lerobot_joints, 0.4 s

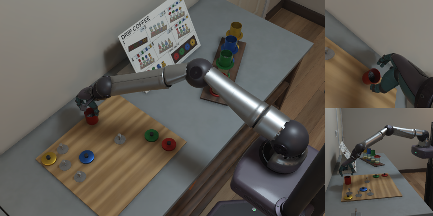R joints -2 80 47 43 -77 40 45, 794 220 951, 0 0 -100, 100 9 0, 66, tips 15 6 124, 24 88 125, 6 87 125, -10 40 66, -21 39 59. Torso joints 804. Base. Camera -35 720 2180, 39 -46 -80, -76 -65 0
{"j1.pos": -1.7, "j2.pos": 80.3, "j3.pos": 46.8, "j4.pos": 43.2, "j5.pos": -76.7, "j6.pos": 39.5, "j7.pos": 44.8, "grip.pos": 69, "thumb_x.pos": 14.7, "thumb_y.pos": 6.2, "thumb_z.pos": 124.4, "index_x.pos": 24.2, "index_y.pos": 87.6, "index_z.pos": 125.4, "middle_x.pos": 6.2, "middle_y.pos": 87.0, "middle_z.pos": 125.1, "ring_x.pos": -9.7, "ring_y.pos": 40.3, "ring_z.pos": 65.9, "little_x.pos": -21.5, "little_y.pos": 38.7, "little_z.pos": 59.5, "t1.pos": 803.6, "forward.pos": 0.0, "left.pos": 0.0, "turn_left.pos": 0.0}

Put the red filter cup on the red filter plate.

{"j1.pos": -2.5, "j2.pos": 83.2, "j3.pos": 44.9, "j4.pos": 42.0, "j5.pos": -77.4, "j6.pos": 37.0, "j7.pos": 46.1, "grip.pos": 69, "thumb_x.pos": 14.7, "thumb_y.pos": 6.4, "thumb_z.pos": 124.5, "index_x.pos": 24.2, "index_y.pos": 87.4, "index_z.pos": 125.1, "middle_x.pos": 6.2, "middle_y.pos": 86.8, "middle_z.pos": 125.1, "ring_x.pos": -9.7, "ring_y.pos": 40.3, "ring_z.pos": 66.1, "little_x.pos": -21.3, "little_y.pos": 38.7, "little_z.pos": 58.6, "t1.pos": 803.6, "forward.pos": -0.1, "left.pos": -0.1, "turn_left.pos": 0.0}
